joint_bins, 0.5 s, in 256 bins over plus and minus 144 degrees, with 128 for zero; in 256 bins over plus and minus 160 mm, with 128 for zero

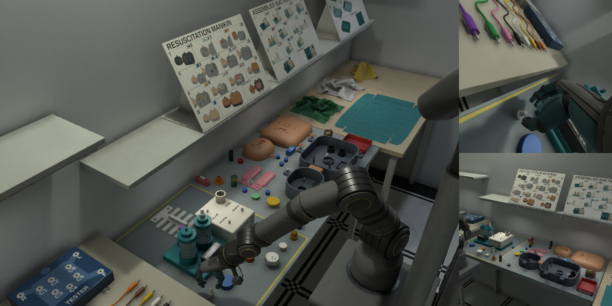R joints -71 30 -34 115 11 5 15, 434 289 51, 1 0 -100, 94 35 1, 29, tips 12 19 104, 20 61 105, 5 60 105. Torso joints 516. Base. Camera -68 885 1018, 49 -68 -55, -81 -58 0

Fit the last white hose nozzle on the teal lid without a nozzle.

132 132 133 128 129 124 128 78 128 131 128 128 126 128 128 126 128 128 128 128 128
